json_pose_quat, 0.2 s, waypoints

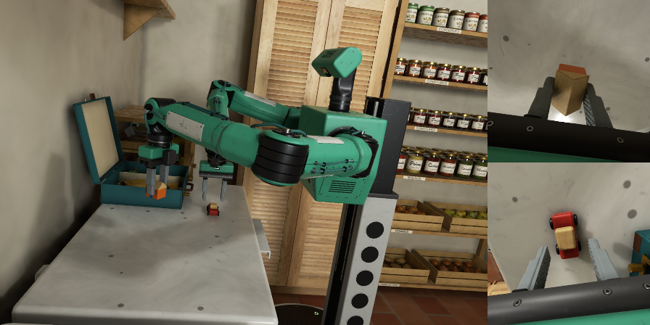R 461 60 58, 1 0 -100, 100 7 1, 50. L 623 285 150, 1 0 -100, -54 -84 0, 37. Base. Camera 499 1226 473, -11 -97 -24, -99 8 11
{"right": {"position": [0.461, 0.060, 0.058], "rotation": [0.003, 0.683, 0.730, 0.001], "gripper": 0.050}, "left": {"position": [0.623, 0.285, 0.150], "rotation": [0.001, -0.959, 0.283, -0.003], "gripper": 0.037}, "base": [0.000, 0.000, 0.000]}

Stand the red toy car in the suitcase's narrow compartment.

{"right": {"position": [0.460, 0.058, 0.047]}, "left": {"gripper": 0.035}}
